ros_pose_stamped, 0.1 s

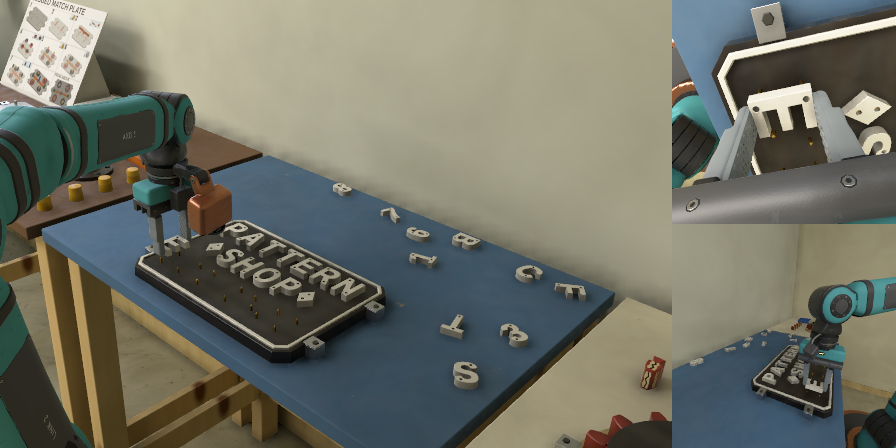R 433 63 58, 1 0 -100, 93 -36 1, 46. Camera -516 -557 652, 85 29 -44, 34 -94 4
pose: {position: {x: 0.4330, y: 0.0625, z: 0.0583}, orientation: {x: 0.825, y: 0.564, z: 0.003, w: 0.002}}
gripper: {position: 0.0464}

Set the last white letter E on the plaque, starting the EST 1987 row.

pose: {position: {x: 0.4323, y: 0.0638, z: 0.0560}, orientation: {x: 0.832, y: 0.555, z: 0.003, w: 0.000}}
gripper: {position: 0.0366}
